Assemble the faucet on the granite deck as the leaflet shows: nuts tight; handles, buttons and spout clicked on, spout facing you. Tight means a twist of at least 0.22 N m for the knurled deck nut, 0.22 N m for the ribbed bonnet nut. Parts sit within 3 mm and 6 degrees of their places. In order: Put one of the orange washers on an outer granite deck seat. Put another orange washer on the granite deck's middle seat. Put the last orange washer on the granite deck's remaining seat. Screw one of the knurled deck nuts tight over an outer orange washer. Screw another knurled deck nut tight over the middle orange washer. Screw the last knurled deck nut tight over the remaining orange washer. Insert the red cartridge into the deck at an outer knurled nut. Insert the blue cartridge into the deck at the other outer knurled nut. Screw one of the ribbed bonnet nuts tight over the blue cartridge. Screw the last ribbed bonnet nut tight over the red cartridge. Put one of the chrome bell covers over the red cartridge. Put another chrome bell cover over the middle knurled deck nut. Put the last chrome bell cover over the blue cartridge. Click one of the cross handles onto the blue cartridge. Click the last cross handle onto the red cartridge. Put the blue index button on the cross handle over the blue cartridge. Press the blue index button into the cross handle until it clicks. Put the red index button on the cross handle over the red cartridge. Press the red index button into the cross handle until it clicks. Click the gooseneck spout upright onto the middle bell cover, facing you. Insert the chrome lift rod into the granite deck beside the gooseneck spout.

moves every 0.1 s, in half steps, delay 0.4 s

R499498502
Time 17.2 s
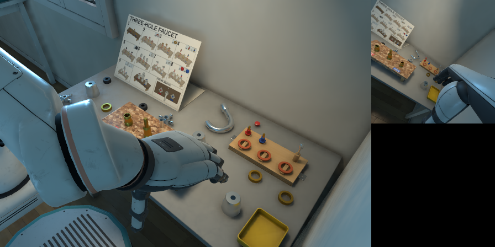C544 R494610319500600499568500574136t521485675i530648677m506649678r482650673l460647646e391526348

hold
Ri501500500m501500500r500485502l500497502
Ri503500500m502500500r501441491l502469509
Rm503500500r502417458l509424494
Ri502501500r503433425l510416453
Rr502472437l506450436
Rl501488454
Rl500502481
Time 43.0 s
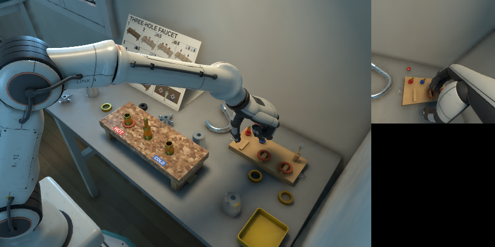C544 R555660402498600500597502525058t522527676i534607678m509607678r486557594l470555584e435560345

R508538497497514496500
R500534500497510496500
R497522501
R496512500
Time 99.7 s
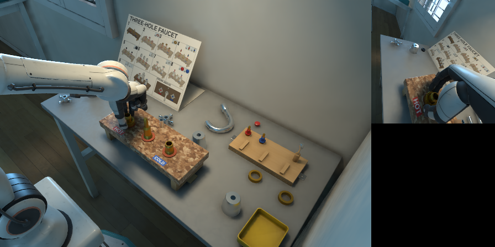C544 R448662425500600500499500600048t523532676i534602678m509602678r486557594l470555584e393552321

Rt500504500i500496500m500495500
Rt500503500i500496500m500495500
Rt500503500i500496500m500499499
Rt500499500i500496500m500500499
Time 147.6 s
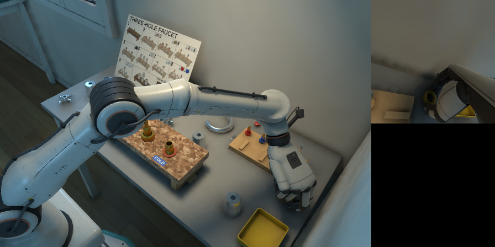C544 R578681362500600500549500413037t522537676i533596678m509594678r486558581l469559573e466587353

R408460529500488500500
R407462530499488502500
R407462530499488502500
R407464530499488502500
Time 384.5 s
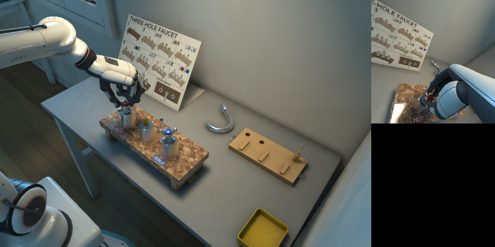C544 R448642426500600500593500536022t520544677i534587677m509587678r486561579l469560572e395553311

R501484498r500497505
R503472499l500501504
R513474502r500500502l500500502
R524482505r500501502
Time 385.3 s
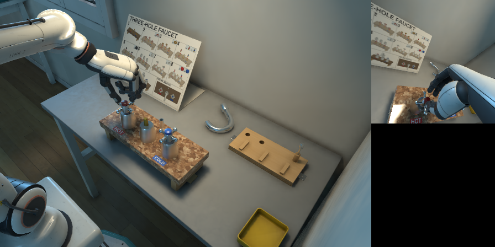C544 R449637426500600500593500536023t521544677i534588678m509589678r486555591l469556584e395553311

hold
hold
R501502498
R501506498
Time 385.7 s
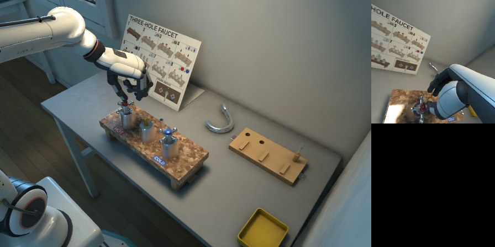C544 R455636427499600500593501536023t521544677i534588678m509589678r486556594l469555584e395553314

R501508498
R501508498
R501506498
R499508497
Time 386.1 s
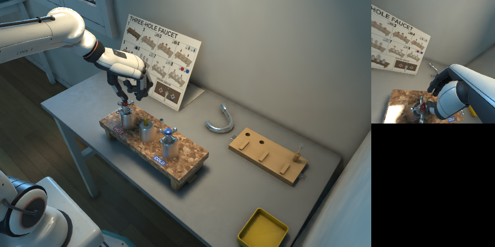C544 R455637427500600500593500536023t521544677i534588678m509589678r486557594l469555584e395553314

R499512497
R501514498t501500500
R501514498
R500500500500500500500
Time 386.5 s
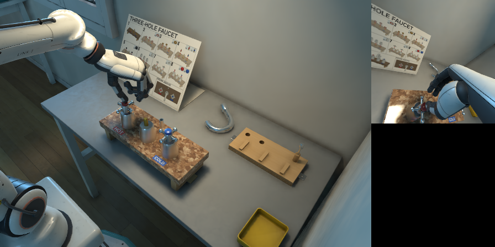C544 R455638427500600500593500536023t521544677i534588678m509589678r486557594l469555584e395553314

hold
hold
R501500498
hold
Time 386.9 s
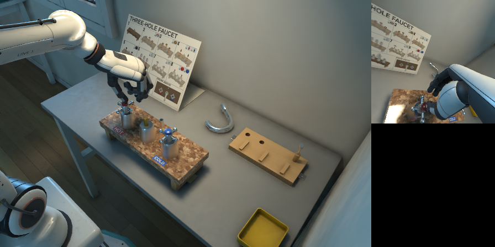C544 R454638427499600500593501536022t520545676i534588678m509589678r486557594l469555584e395552314

hold
R501498498t500499500i500501500
R501482498t500493500i500506500m500506500
R501466498t500490500i500508500m500508500
R506466501t500493500
R516480503t500498500
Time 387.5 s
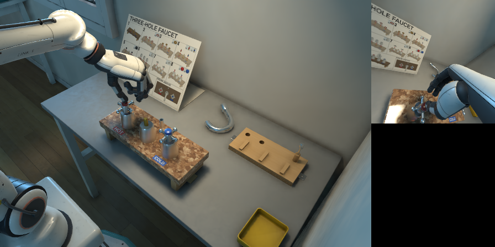C544 R454638427499600500593501536023t522544677i534588678m509589678r486557594l469555584e395553314

R538500510500502500500
R559514516
R577528520
R589534523503502499500
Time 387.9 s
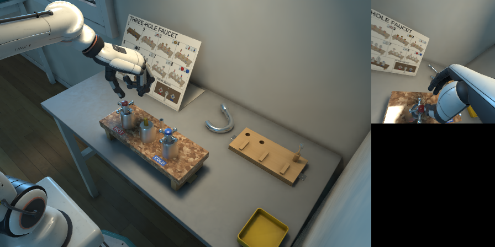C544 R455632427499600500593500536039t522535677i534596678m509596678r486557594l469555584e394553313

R591538524504502500500
R593540523505502498500
R593540523
R592540525504502497500
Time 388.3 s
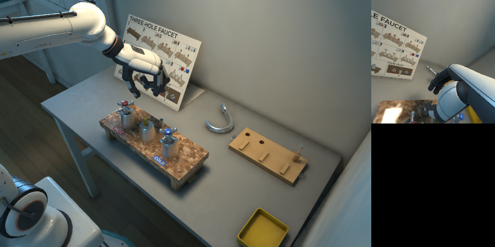C544 R469636431499600500594501535039t522536677i534597678m509597678r486557594l469555584e396552322

R592540525505502498500
R591540522
R591540522504502497500
R593540523504504497500
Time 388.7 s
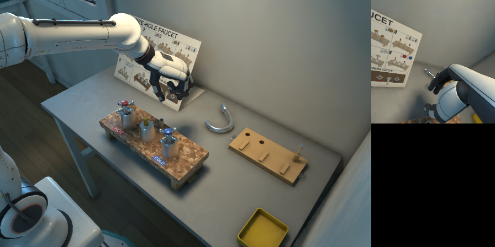C544 R489645437498600502594502534039t522536677i534597678m509597678r486557594l469555584e404552336

R593540523506504496500
R591540524
R591542524504502497500
R589542523504502497500
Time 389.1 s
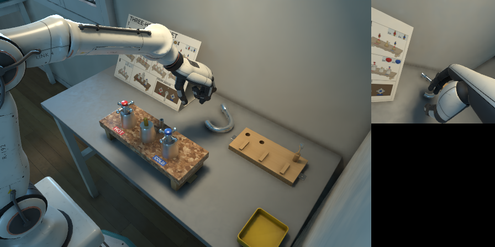C544 R509654443497600503594502533039t522536677i534597678m509597678r486557594l469555584e416555349

R583540521505502498500
R575538519
R556534517
R538530510504502497500
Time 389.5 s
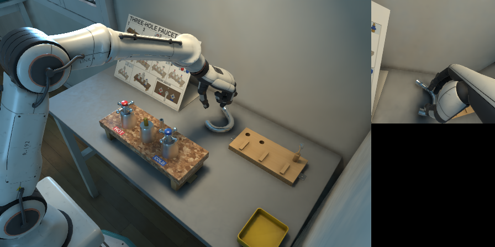C544 R529664449496600505595502532039t522536677i534597678m509597678r486557594l469555584e431563360

R518526504
R504522500
R498514499
R498506499
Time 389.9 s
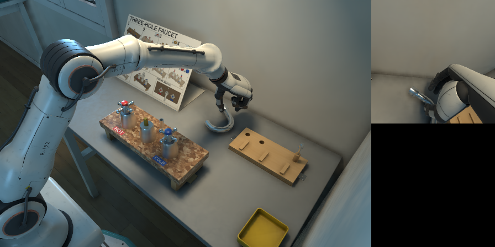C544 R543672453496600506595502532039t522536677i534597678m509597678r486557594l469555584e443573367

R498502499501500498500
hold
hold
hold
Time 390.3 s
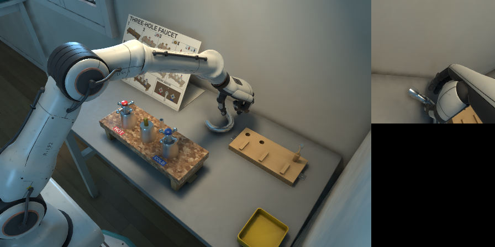C544 R545676453497600507595501531039t522536677i534597678m509597678r486557594l469555584e445575369

R498500499
R496504498500502500500
R496508498
R498510499
R498510499
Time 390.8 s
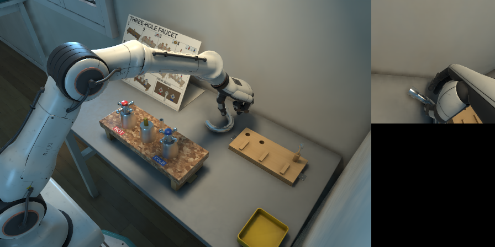C544 R545677454497600508595500531039t522536677i534597678m509597678r486557594l469555584e445575369

R498510499
R498508499
R499510497
R501508498
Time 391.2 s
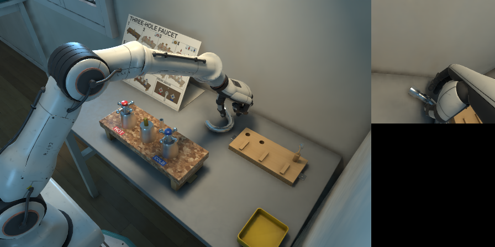C544 R544679454497600507595500530039t522536677i534597678m509597678r486557594l469555584e445576369

R501508498
R498508499
R498508499
R498508499
